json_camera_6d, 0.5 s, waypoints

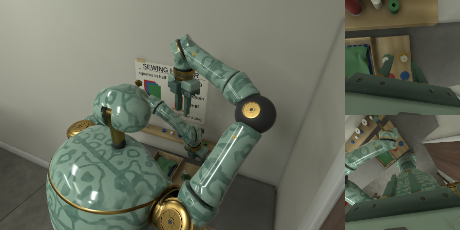R 36 -20 773, 0 85 53, 63 42 -65, 30. L 134 224 1107, 23 66 71, 73 37 -58, 47. Base. Camera 1749, 1 -85 -53
{"right": {"position": [0.036, -0.020, 0.773], "rotation": [0.774, -0.335, 0.538, 0.633, 0.416, -0.653], "gripper": 0.030}, "left": {"position": [0.134, 0.224, 1.107], "rotation": [0.642, -0.656, 0.396, 0.730, 0.365, -0.578], "gripper": 0.047}, "base": [0.000, 0.000, 0.000]}

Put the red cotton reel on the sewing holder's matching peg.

{"right": {"position": [0.036, -0.021, 0.774], "rotation": [0.774, -0.335, 0.537, 0.633, 0.415, -0.653], "gripper": 0.030}, "left": {"position": [0.098, 0.107, 1.146], "rotation": [0.433, -0.732, 0.526, 0.889, 0.250, -0.384], "gripper": 0.047}, "base": [0.000, 0.000, 0.000]}
